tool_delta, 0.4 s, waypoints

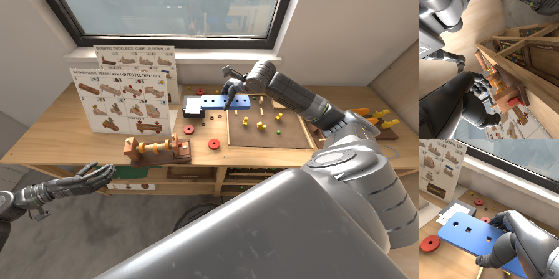R 72 427 491, -34 94 -2, -5 1 100, 74, tips 16 3 125, 21 93 125, 4 93 125, -12 92 121, -28 98 106. L -387 489 196, 26 31 92, -95 -10 30, 59, tips 15 -10 124, 22 -84 125, 4 -84 125, -12 -85 122, -27 -86 109. Base. Head -27 55. Camera 603, 1 83 55, 100 -1 0

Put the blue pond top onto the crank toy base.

R595455508502500497486t499531497i500484501m500490499r500495500l500500500 L500500500500500500501t500499501i500501500m500500500r500500500l500500500 B500500500 E500500
